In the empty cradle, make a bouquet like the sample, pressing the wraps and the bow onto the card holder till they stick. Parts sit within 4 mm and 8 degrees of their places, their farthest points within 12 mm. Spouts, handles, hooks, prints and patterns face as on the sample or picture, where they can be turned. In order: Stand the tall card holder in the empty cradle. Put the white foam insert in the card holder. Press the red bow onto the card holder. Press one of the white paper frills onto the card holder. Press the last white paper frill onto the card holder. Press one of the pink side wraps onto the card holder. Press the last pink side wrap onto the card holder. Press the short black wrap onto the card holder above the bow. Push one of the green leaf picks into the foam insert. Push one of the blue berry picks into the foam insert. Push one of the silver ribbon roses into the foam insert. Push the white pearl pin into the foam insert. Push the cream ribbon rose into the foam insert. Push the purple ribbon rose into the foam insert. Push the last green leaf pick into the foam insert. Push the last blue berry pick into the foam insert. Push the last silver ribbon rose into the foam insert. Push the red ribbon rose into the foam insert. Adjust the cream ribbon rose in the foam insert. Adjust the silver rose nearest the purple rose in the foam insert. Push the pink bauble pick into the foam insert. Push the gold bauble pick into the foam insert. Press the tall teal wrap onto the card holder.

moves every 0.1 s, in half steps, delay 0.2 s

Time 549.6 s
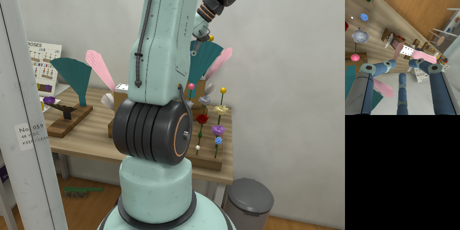C529 R509557473443582506419443517032t500476646i521512646m479512646e507480395

R418450537535504499500t500504499i494497498m506497498
R407456535533504501500t500501500i500500501m500500501
R404462530531504504500t500505498i495497498m506497498
R400464522530506506500t500498501i504502502m497502502
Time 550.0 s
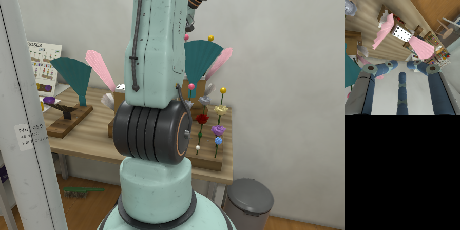C529 R495545482446579528418443505022t500480646i516510645m483509645e499475385

R398466519530506508500
R397468515528508509500
R397472515527512511500i502501501
R395476515525516511500
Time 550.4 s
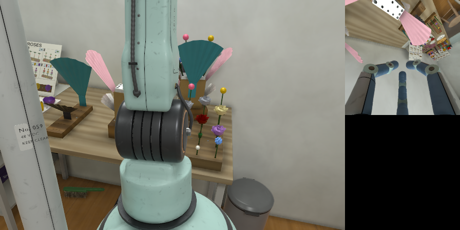C529 R476538487445571545420440496019t500481645i515509645m485509645e493472375

R393484517521520512500
R393498524517526513500
R396514529512530510500
R402536532505534505500
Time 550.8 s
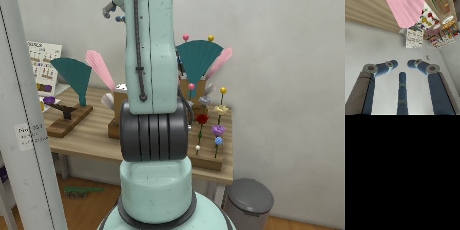C529 R451531492447555565424435492025t500479646i518511647m482510647e491471369

R411554532498534502500
R416570529493532497500
R423578524491528494500
R427586515488526490500
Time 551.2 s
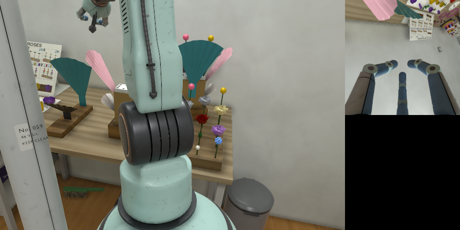C529 R430538499462549578427432507025t500479646i518511647m482510647e486473376

R434588507486522491500
R438590498487520488500
R441594491487518486500
R446594484487518486500
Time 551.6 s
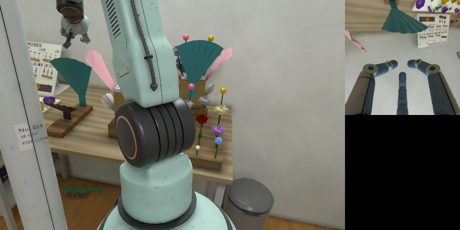C529 R417554502479557580426437525026t500479646i518511647m482510647e473481390

R449596478487516486500
R454592473487514486500
R456596466487514484500
R460594463487512484500
